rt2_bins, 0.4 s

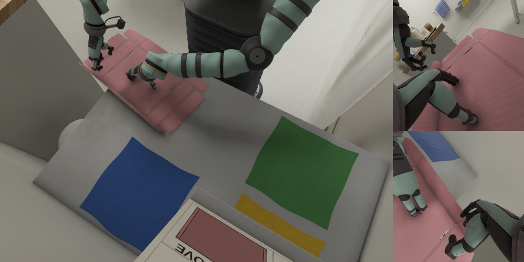R 421 -291 876, -17 0 -99, 99 1 -17, 29, tips 13 10 91, 13 69 91, 5 37 62. L 399 -164 814, 1 -2 -100, -6 100 -2, 78, tips 12 5 104, 18 -86 105, 4 -86 105. Base. Camera 718 282 1598, -30 -21 -93, -51 86 -3

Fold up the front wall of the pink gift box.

0 118 128 128 128 121 128 161 128 128 128 128 128 128 128 128 128 128 128 128 128 128 128 16 128 128 128 128 128 128 128 129 128 128 128 128
